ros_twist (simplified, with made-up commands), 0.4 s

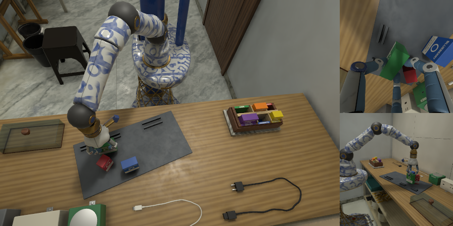R 558 -264 890, 0 0 -100, 99 16 0, 38, tips 0 -31 146, 22 14 145, -21 14 146. Base. Camera 837 -75 1610, -49 12 -87, 13 99 6

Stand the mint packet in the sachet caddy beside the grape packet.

twist: {linear: {x: -0.002, y: 0.001, z: 0.141}, angular: {x: 0.00, y: 0.00, z: 0.00}}
gripper: {position: 0.023}
thumb: {thumb_x: 0.000, thumb_y: 0.000, thumb_z: 0.000}
index: {index_x: 0.002, index_y: -0.003, index_z: 0.000}
middle: {middle_x: -0.002, middle_y: -0.004, middle_z: 0.000}
cmd_vel: {linear: {x: 0.000, y: 0.000}, angular: {z: 0.000}}
